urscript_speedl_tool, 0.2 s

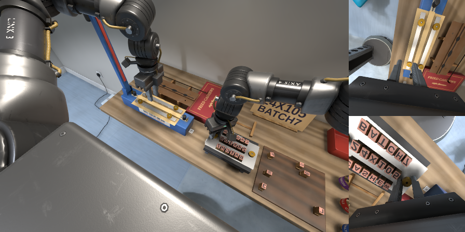R 178 549 311, 0 100 0, -94 0 -35, 24. L -88 417 422, 0 100 0, 53 0 85, 27. Base. Camera 625, 0 80 60, 100 0 0

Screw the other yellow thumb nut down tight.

speedl(in_tool([0.000, 0.000, 0.000, 0.00, 0.01, 0.02]), a=5) # right
rq_move(177) # right
speedl(in_tool([0.000, 0.000, 0.000, 0.00, 0.00, 0.00]), a=5) # left
rq_move(192) # left
set_base([0.000, 0.000, 0.00])
